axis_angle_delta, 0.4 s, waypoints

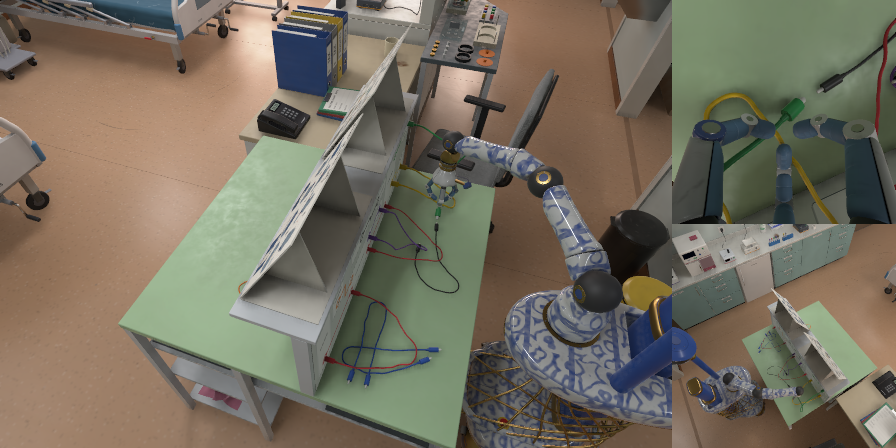R 514 -377 52, -2 18 -98, 81 58 9, 23, tips 0 -19 132, 17 10 133, -17 10 132. Base. Camera 524 792 1185, 21 -62 -75, -95 -32 0

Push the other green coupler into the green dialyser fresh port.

position: -0.3 0.5 -1.0; rotation: 0.12 0.55 0.83 5.6; gripper: 2.2; index: 0.0 0.0 0.0; middle: 0.0 0.0 0.0
